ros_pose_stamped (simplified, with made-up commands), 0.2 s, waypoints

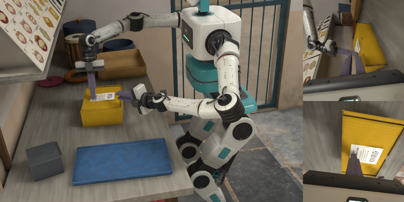R 607 14 100, 3 26 -96, -100 8 -1, 0. L 482 105 128, 61 -78 -17, -24 2 -97, 12. Base. Camera 503 1495 803, -10 -88 -46, -99 15 -6
right_pose: {position: {x: 0.6069, y: 0.0138, z: 0.0999}, orientation: {x: -0.672, y: 0.728, z: 0.088, w: 0.101}}
right_gripper: {position: 0.0000}
left_pose: {position: {x: 0.4816, y: 0.1046, z: 0.1282}, orientation: {x: -0.313, y: 0.698, z: -0.625, w: 0.155}}
left_gripper: {position: 0.0122}
base: {forward: 0.0000, left: 0.0000, turn_left: 0.000}

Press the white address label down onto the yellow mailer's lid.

right_pose: {position: {x: 0.6077, y: 0.0132, z: 0.1009}, orientation: {x: -0.672, y: 0.728, z: 0.087, w: 0.099}}
left_pose: {position: {x: 0.4824, y: 0.1554, z: 0.1378}, orientation: {x: -0.312, y: 0.698, z: -0.626, w: 0.154}}
